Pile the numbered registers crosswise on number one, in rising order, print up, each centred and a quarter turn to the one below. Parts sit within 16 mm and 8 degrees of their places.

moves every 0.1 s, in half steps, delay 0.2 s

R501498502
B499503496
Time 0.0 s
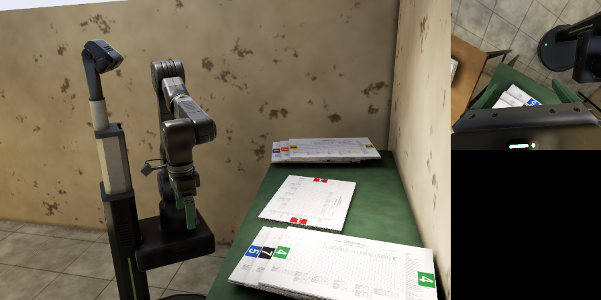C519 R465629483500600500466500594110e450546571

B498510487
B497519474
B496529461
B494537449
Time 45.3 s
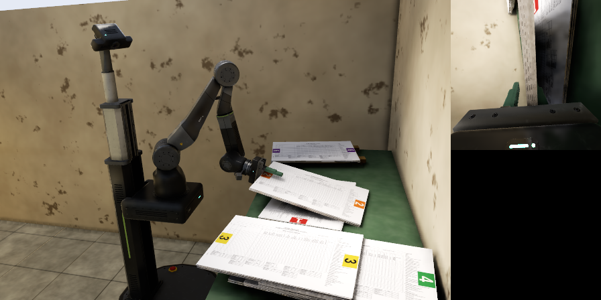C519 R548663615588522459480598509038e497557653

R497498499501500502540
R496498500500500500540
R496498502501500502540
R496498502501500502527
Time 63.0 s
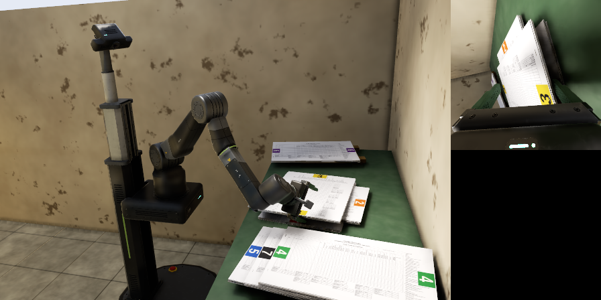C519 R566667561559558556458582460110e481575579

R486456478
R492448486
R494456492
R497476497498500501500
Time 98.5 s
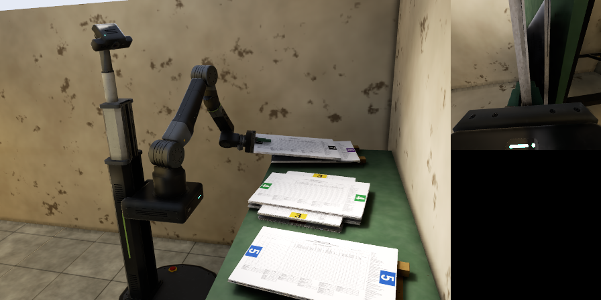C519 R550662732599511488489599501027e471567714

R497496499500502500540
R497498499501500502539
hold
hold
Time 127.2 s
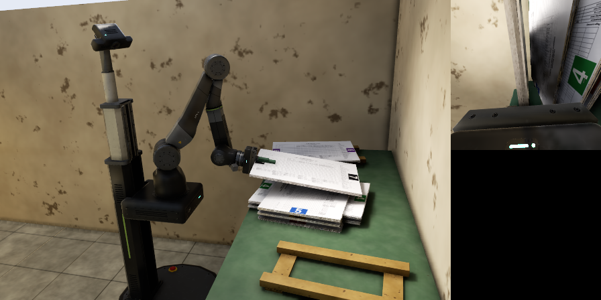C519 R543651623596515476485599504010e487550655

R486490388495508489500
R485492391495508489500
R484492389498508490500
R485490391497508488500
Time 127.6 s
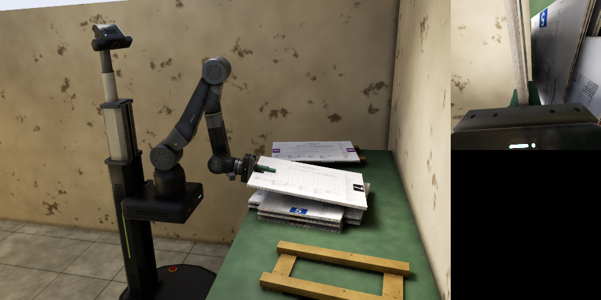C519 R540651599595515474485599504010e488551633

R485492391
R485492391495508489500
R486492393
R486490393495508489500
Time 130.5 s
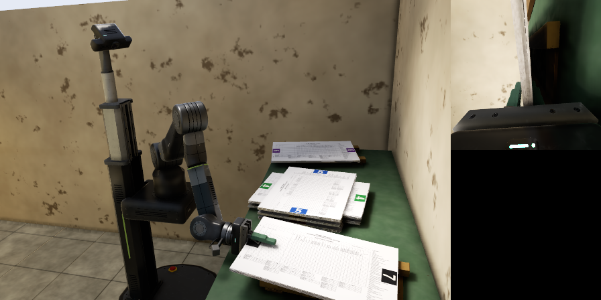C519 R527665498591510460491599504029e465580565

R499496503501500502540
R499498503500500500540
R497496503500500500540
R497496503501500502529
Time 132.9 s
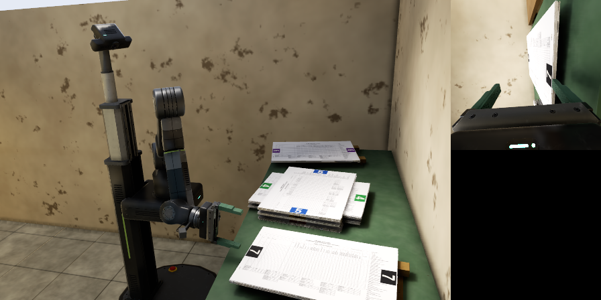C519 R503654509591511460490599504110e448567570

R531482585500498500500
R537494600500496500500
R538500606500496500500
R538498606500496500500
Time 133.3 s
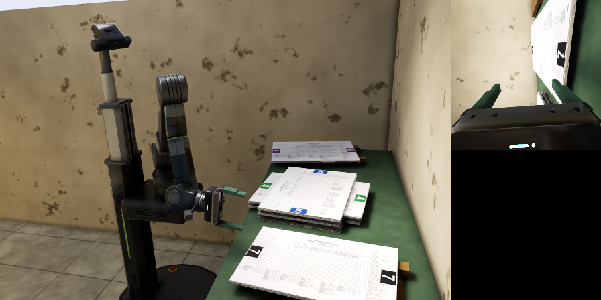C519 R508648523592511462490599505110e451558580

R538498608500494500500
R538500608
R538500606499496503500
R538498606499496503500
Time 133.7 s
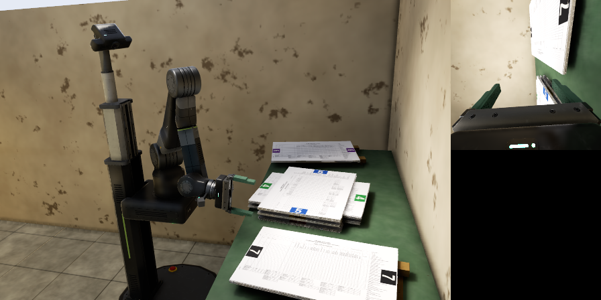C519 R516648546593511465490599504110e460554590

R536498608500496500500
R536500608500496500500
R538498606500494500500
R538498606
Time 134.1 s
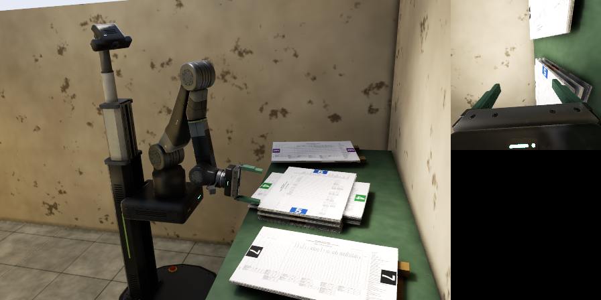C519 R524648569594512467488599504110e472551604

R538500606500496500500
R536500608501496502500
R536498607501496502500
R536498607500496500500
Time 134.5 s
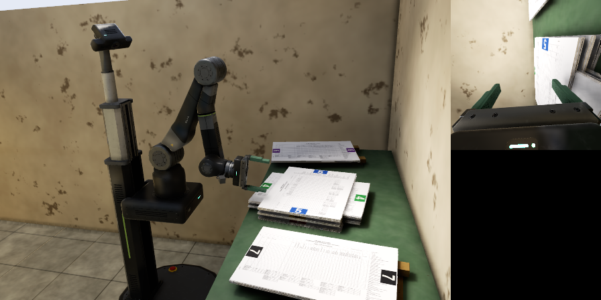C519 R533648592594513470488599504110e482550622

R531498606500496500500
R528500608500494500500
R519498609
R516500611501496502500
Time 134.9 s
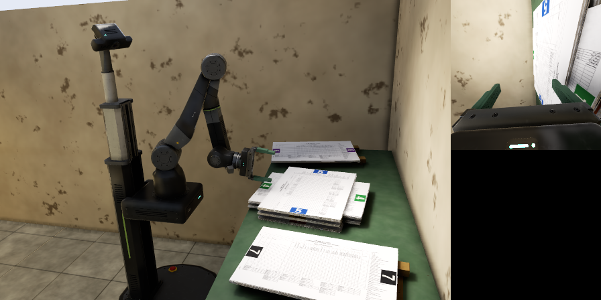C519 R540648616595513472487599503110e486548645

R509500612501496502500
R507498611500496500500
R507498611500496500500
R507498611501494502500
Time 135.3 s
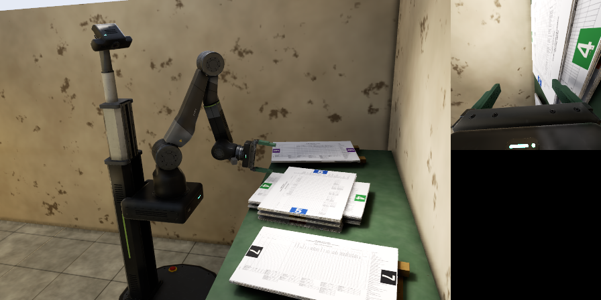C519 R543648640596514475487599503110e481547664

R506500609
R506500609500496500500
R504500609500496500500
R504498609501494502500
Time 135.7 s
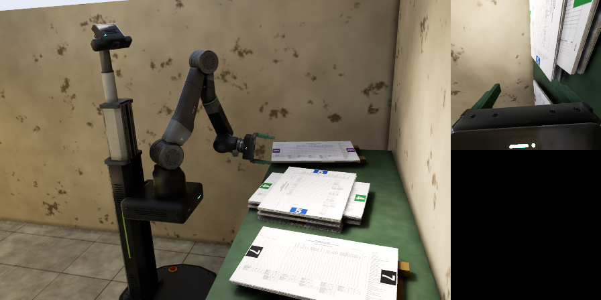C519 R545648664596514477486599503110e473546677

R506498609
R506498609500496500500
R506500609500496500500
R506500609501494502500
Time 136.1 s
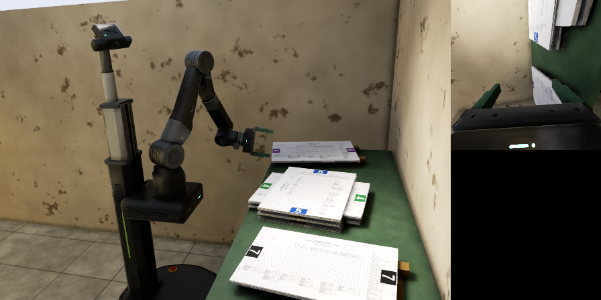C519 R546648689597515480486599503110e468548687

R506498609
R506498609502496499500
R506504609500496500500
R505512601500494500500
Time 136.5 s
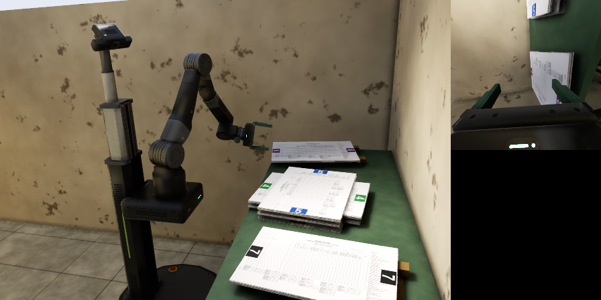C519 R548648713597515483485599502110e466551696

R503526571
R502538539
R502528514
hold
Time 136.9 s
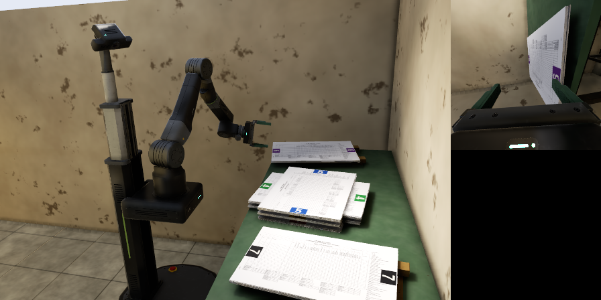C519 R549652732598515485485599502110e466557706

R499500498
hold
hold
R499498498
R498498496
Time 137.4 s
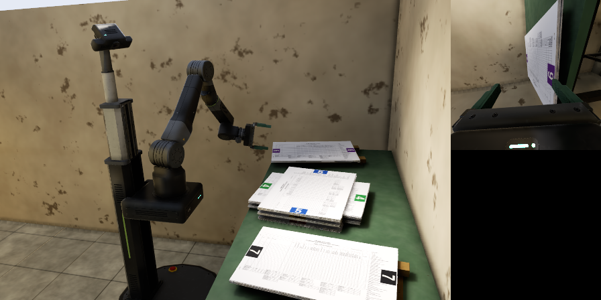C519 R549655733598515485485599502110e467560709

R499498494
hold
hold
hold
R497524499499500498500
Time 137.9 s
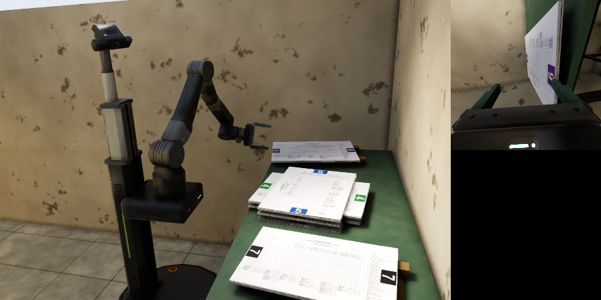C519 R549655733598515486485599502110e467560709

R497546499499500494500
R514548496499500492500
R532534493499500494500
R556518489
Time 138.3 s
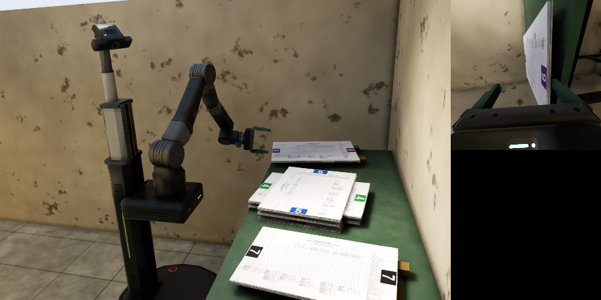C519 R549661733598512486488599502110e469565713

R573506488
R577500486
R571498487
R557498490
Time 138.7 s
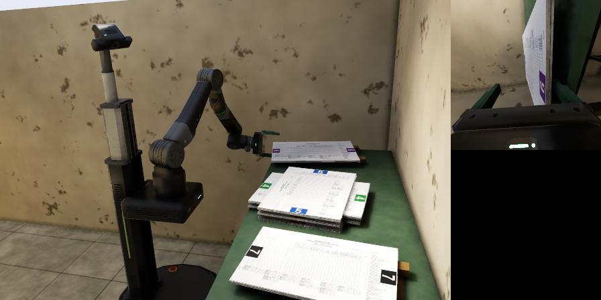C519 R563665731598510485490599502110e477571714

R542498492
R522498495
hold
R499498498
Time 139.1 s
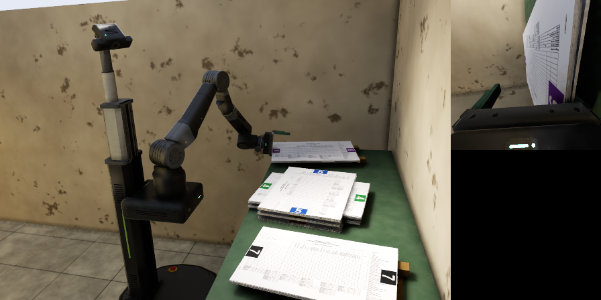C519 R574665729598510485490599501110e484574711

hold
R499498498500500500460
R499498498500500500460
R499498498500500500460
hold
R499498498500500500460
R499494498500500500460
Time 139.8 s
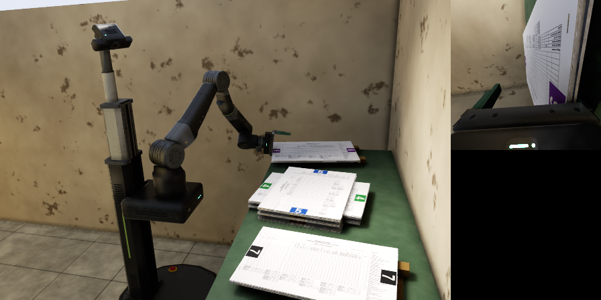C519 R574665729598511485489599501099e485574711

R499496498500500500460
R499496498500500500460
hold
hold
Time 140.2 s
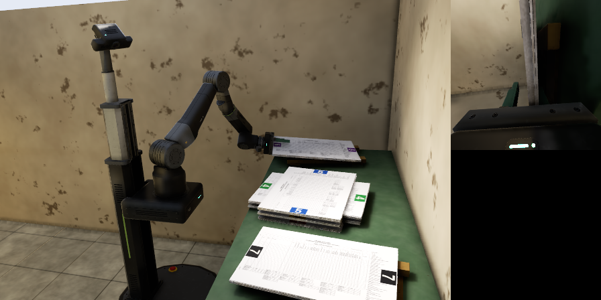C519 R574665729598510485490599501012e485574711

R500494500
R500480500
R499462498500500500500
R498444496
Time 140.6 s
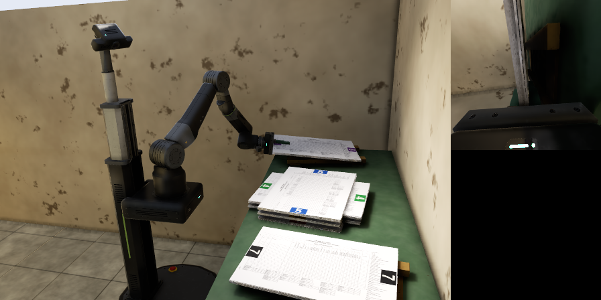C519 R574665729598511485489599501010e485574711

R497434499499500494500
R500432500499500487500
R499446498
R499468498
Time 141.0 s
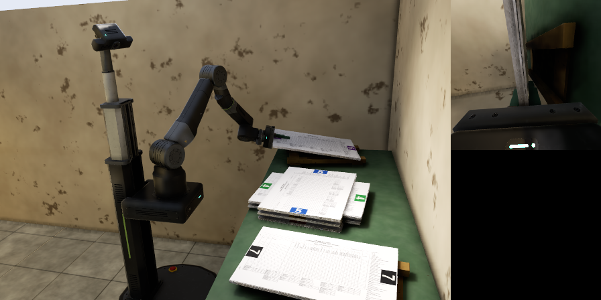C519 R574656729597517486483599502010e480565705

hold
hold
hold
hold
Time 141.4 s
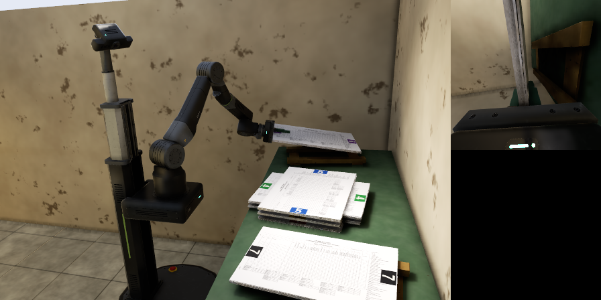C519 R575650729598515486485599502010e478562702

hold
R497490497
hold
R497490499
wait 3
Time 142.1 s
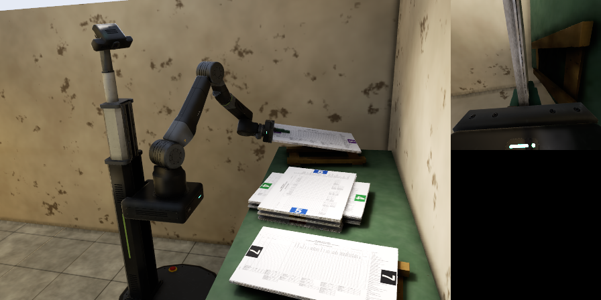C519 R574650729598515486485599502010e478562702

R491490474500502489500
R486488447499504492500
R480484419499508492500
R475484404499508492500
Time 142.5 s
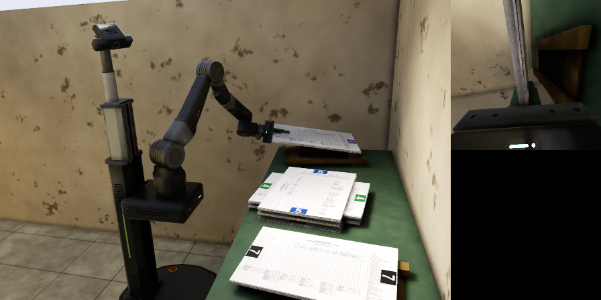C519 R573650726598515486485599503010e478561701

R471484395499508492500
R470484391499510494500
R472482390499510492500
R474482391499510492500
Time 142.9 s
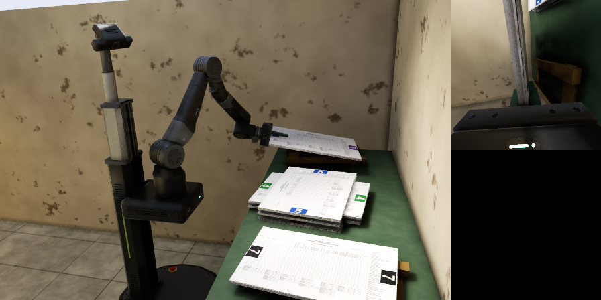C519 R568648705597518481483598504010e476554693

R472484392497510493500
R472484390497510493500
R472482392499508492500
R472484392499510494500
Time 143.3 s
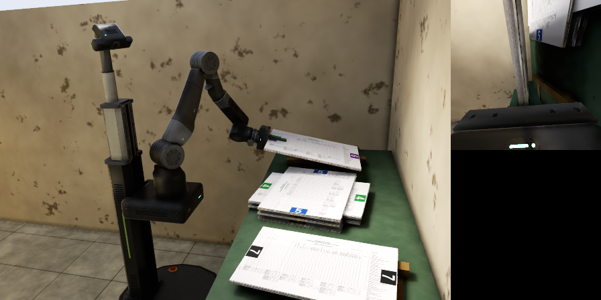C519 R562646681595520474481598505010e474548682

R472484390497510493500
R473482389497510493500
R474482391497510493500
R472482392497512493500
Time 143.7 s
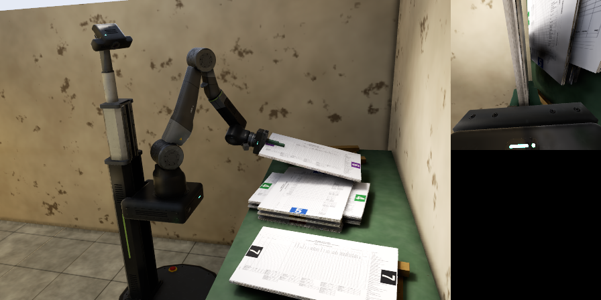C519 R557645658593522470480598507010e471543671

R472482392497510493500
R472484392499510492500
R474486396497510493500
R478492405497510493500
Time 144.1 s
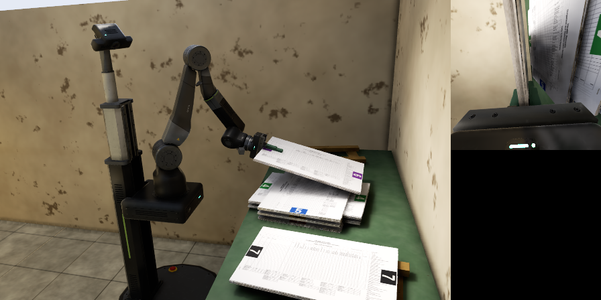C519 R551643635590524465477597509010e467540659

R484512433496506491500
R490534463496506491500
R496544486
R498536496
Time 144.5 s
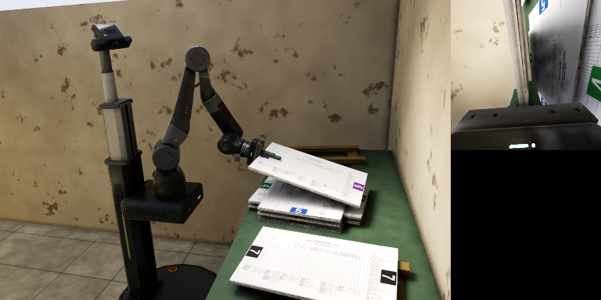C519 R547645617588524460478597511010e469540651

R498516501
R498504501
hold
hold
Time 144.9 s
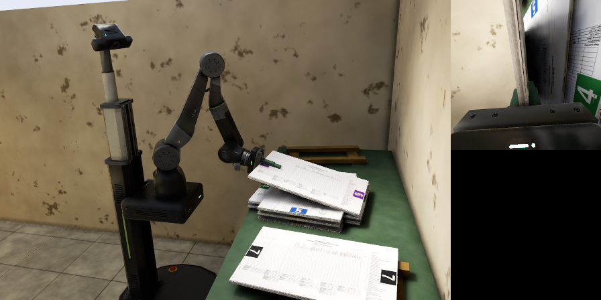C519 R547652616588523458480597510010e483547652

R500498500500500500540
R500498500500500500540
R498498501500498500540
R498498501500498500540
